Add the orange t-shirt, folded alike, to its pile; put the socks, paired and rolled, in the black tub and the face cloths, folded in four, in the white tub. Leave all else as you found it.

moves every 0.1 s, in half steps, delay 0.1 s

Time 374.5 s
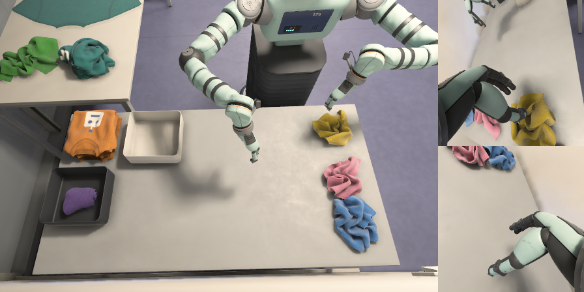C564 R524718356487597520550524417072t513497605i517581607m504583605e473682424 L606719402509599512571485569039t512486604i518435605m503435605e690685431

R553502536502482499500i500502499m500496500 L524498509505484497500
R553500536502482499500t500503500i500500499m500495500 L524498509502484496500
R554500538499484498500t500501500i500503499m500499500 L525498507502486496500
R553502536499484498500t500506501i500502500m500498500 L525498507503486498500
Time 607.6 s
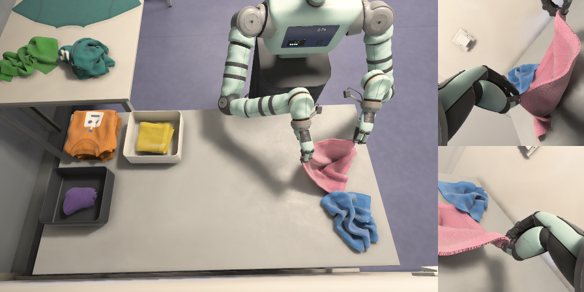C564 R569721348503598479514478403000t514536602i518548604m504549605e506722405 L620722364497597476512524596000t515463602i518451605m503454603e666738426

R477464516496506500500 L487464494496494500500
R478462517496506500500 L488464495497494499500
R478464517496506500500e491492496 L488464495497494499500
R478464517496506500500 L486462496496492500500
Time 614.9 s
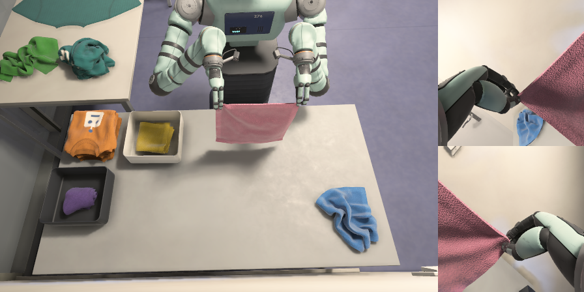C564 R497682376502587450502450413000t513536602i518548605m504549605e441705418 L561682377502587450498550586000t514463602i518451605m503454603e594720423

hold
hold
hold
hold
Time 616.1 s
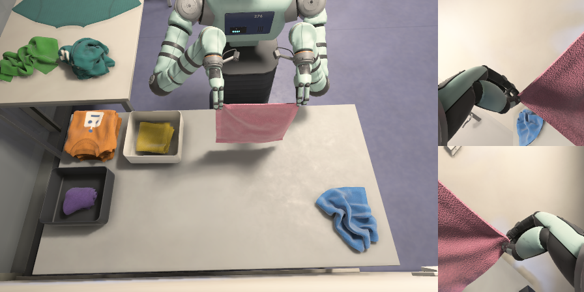C564 R497682376502587450502450413000t513536602i518548605m504549605e441705418 L561682377502587450498550586000t514463602i518451605m503454603e594720423

hold
hold
hold
hold
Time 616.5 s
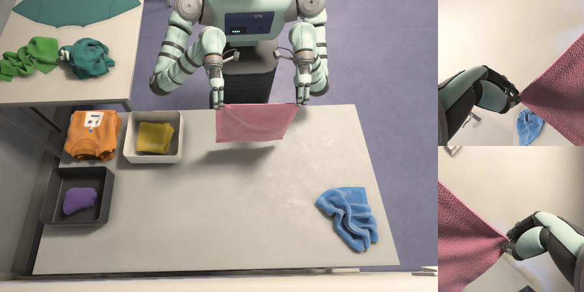C564 R497682376502587450502450413000t513536602i518548605m504549605e441705418 L561682377502587450498550586000t514463602i518451605m503454603e594720423

hold
hold
hold
hold
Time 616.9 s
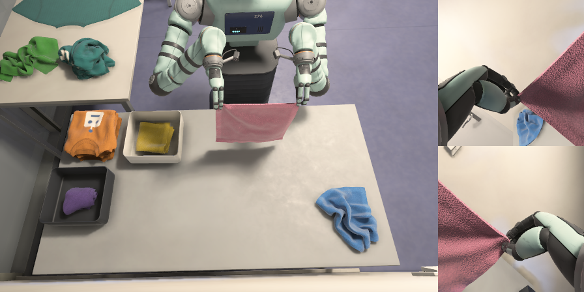C564 R497682376502587450502450413000t513536602i518548605m504549605e441705418 L561682377502587450498550586000t514463602i518451605m503454603e594720423

hold
hold
hold
R500502521 L499500522502500499500
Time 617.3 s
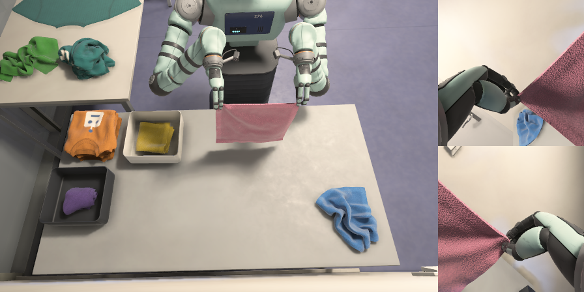C564 R497682376502587450502450413000t513536602i518548605m504549605e441705418 L561682377502587450498550586000t514463602i518451605m503454603e594720423

R499510538503500501500e486494503 L499502538503500501500e407538523
R499512542504500500500e469474502 L498504540503500501500e369542536
R497512539504500500500e463462503 L498506536504500500500e384528539
R498514533507500500500e464460505 L499508531506500499500e418514533
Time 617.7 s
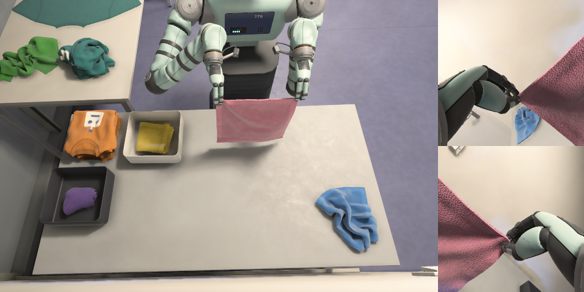C564 R497685383501588452502452412000t513536602i518548605m504549605e436701419 L560683385500588452498548588000t514463602i518451605m503454603e570727430

R502514527e468462504 L502510527506500499500e442508528
R503514521504500500500e477472504 L503512521506498499500e462508522
R503514517506500499500e484482504 L503510517504498500500e473506518
R501512511505500501500e489488504 L501510511504500500500
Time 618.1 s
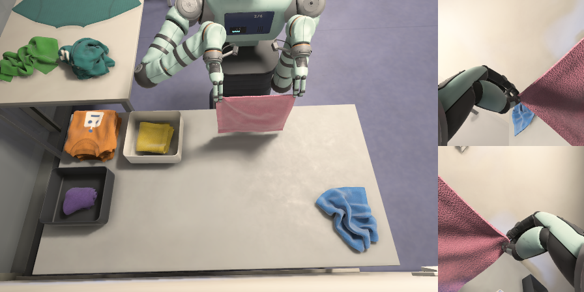C564 R496689388501590456502456410000t513536602i518548605m504549605e430694420 L560686389501590456498544590000t514463602i518451605m503454603e560729436

R502514508505500501500e490494503 L501512509504500500500
R502514503504500500500e493502504 L500512504504500500500
R502514499504500500500e496508505 L502512499504500500500
R501516495504500500500 L502516492504500500500
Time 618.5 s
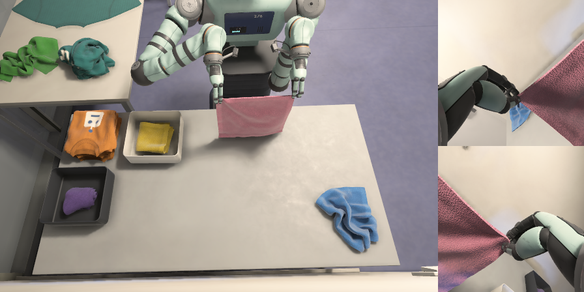C564 R496693388501591459502459409000t513536602i518548605m504549605e428693421 L560690390501591459498541591000t514463602i518451605m503454603e559731438

R501516490504500500500 L503518489504500500500e539514496
R503516485504500500500 L503518485505500501500e550512490
R503514482504500500500 L503516482505500501500e554508490
R503508489503500501500 L503508489e538506494
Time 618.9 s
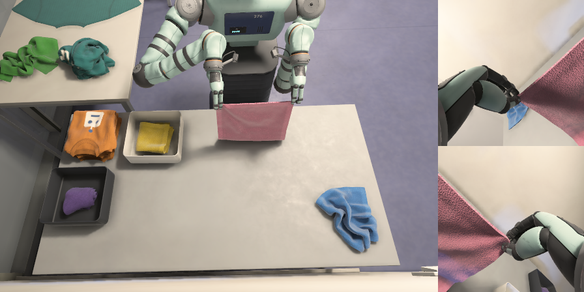C564 R496698384501593462502462407000t513536602i518548605m504549605e429698422 L561694386501593463498537593000t514463602i518451605m503454603e568733437

Le519502496
hold
hold
hold
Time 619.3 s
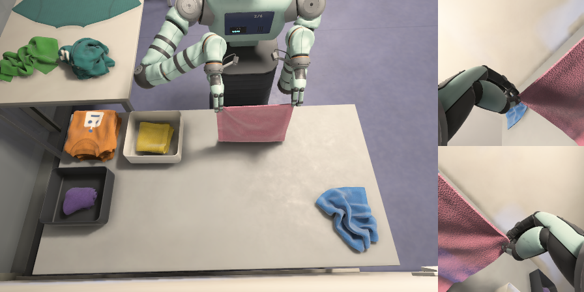C564 R497698384501593463502463407000t513536602i518548605m504549605e429699422 L561695386501593463498537593000t514463602i518451605m503454603e570733436

L501498502 B508497500
B521493500
B530489500
B529490500
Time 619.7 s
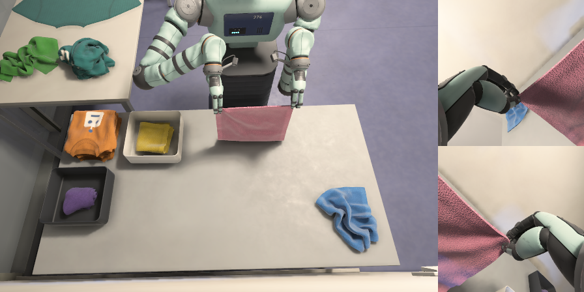C564 R495698377501593462502462407000t513536602i518548605m504549605e426699414 L559695379501593462498538593000t514463602i518451605m503454603e568733429

B518494500
hold
hold
hold
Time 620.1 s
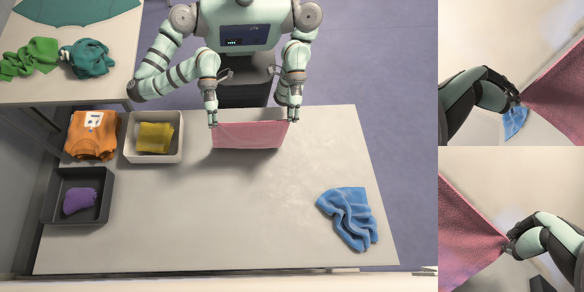C564 R492698372501593462502462407000t513536602i518548605m504549605e425698409 L556695373501593463498537593000t514463602i518451605m503454603e565733424

hold
R499504489
hold
hold
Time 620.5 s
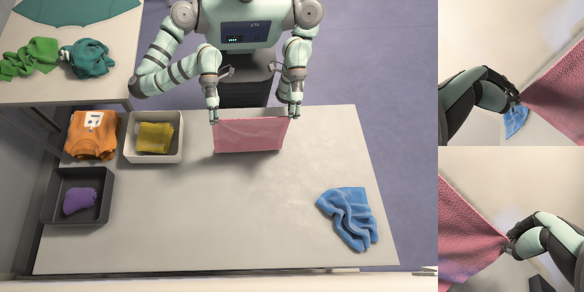C564 R492698371501593463502463407000t513536602i518548605m504549605e425699410 L557695373501593463498537593000t514463602i518451605m503454603e566733424

hold
hold
hold
hold
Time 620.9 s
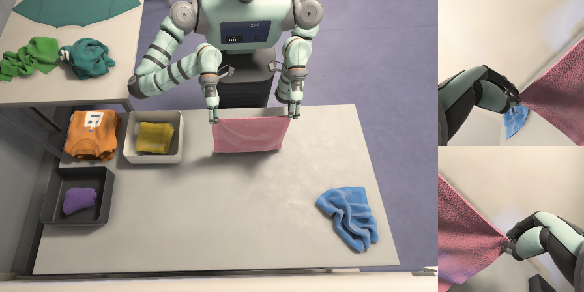C564 R493698372501593462502462407000t513536602i518548605m504549605e425698410 L557695374501593463498537593000t514463602i518451605m503454603e566733424

hold
hold
hold
hold
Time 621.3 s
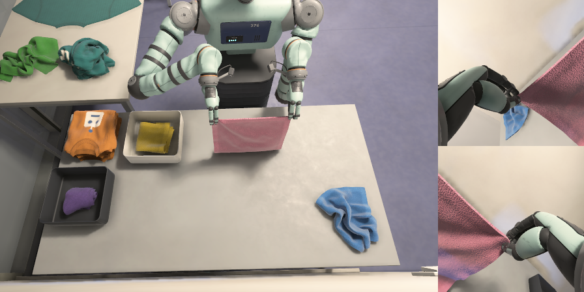C564 R493698372501593463502463407000t513536602i518548605m504549605e425698410 L557695373501593463498537593000t514463602i518451605m503454603e566733424

hold
hold
hold
hold
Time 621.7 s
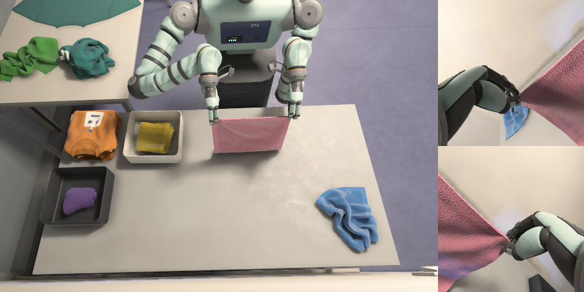C564 R493698372501593463502463407000t513536602i518548605m504549605e425698410 L557695373501593463498537593000t514463602i518451605m503454603e566733424

hold
hold
hold
hold
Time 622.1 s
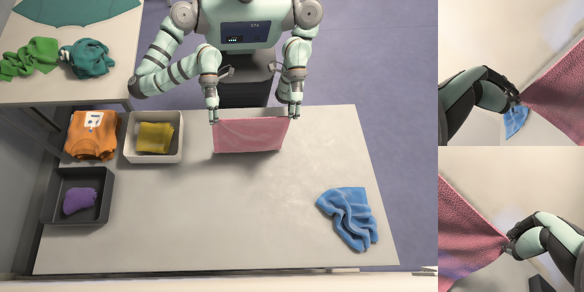C564 R493698372501593463502463407000t513536602i518548605m504549605e425698410 L557695373501593463498537593000t514463602i518451605m503454603e566733424

hold
hold
hold
hold
